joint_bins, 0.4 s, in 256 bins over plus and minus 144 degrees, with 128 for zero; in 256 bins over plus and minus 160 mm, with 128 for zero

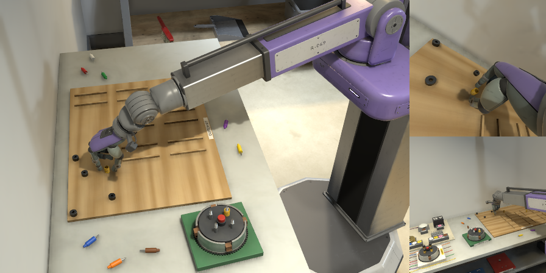R joints 1 80 200 -23 -49 39, 824 -52 887, 0 0 -100, 87 -50 0, 9, tips 15 28 122, 15 68 123, 7 36 86, -9 31 78, -18 32 70. Torso joints 705. Base. Camera 997 916 1847, -32 -67 -67, -90 43 0

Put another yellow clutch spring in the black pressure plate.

128 128 128 128 128 128 1 128 132 128 129 127 127 128 128 128 128 128 128 128 128 128 128 128 128 128
